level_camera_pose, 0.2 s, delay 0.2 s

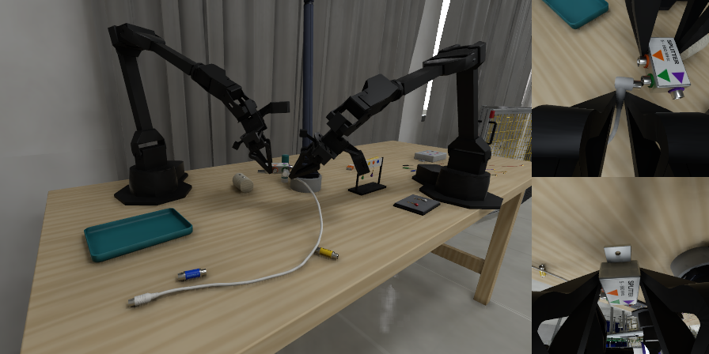R 14 177 663, 48 88 -2, 4 0 100, 35. L 71 181 609, -61 78 15, 17 -5 98, 8. Camera 294, 0 29 96, 100 -2 0
R504544416548588498504500600035 L518545402439578515517495598008

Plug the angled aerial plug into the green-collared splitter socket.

R504544415548587497504501600031 L517545403438577515518495598003
